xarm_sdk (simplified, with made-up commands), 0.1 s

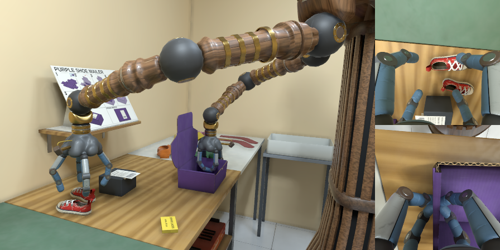R 534 -129 25, 0 -2 -100, 66 75 -1, 11, tips 0 -18 171, 14 2 169, 3 12 168, -13 -6 168. L 799 473 109, 0 0 -100, 64 77 0, 117, tips 0 69 179, 69 0 179, 0 -68 179, -68 0 179. Base. Camera 126 1184 471, 37 -91 -16, -92 -38 3
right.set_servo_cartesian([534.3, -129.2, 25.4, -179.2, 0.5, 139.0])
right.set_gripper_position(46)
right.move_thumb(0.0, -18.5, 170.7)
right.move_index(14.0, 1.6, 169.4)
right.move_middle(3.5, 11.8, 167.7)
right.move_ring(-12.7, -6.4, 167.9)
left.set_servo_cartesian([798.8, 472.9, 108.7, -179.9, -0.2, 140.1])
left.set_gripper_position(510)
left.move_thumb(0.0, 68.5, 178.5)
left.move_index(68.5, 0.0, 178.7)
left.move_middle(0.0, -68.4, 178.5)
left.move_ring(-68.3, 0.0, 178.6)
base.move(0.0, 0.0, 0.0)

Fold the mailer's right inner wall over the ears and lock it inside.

right.set_servo_cartesian([533.3, -129.3, 25.7, -179.3, 0.6, 138.9])
right.set_gripper_position(0)
right.move_thumb(0.0, -11.1, 166.3)
right.move_index(-1.3, -0.3, 158.4)
right.move_middle(-0.2, -1.5, 158.8)
right.move_ring(0.9, -3.3, 159.0)
left.set_servo_cartesian([797.4, 473.2, 109.8, -179.9, -0.1, 140.1])
left.set_gripper_position(512)
left.move_thumb(0.0, 68.7, 178.3)
left.move_index(68.6, 0.0, 178.7)
left.move_middle(0.0, -68.5, 178.5)
left.move_ring(-68.7, 0.0, 178.6)
base.move(28.3, 0.0, 0.0)
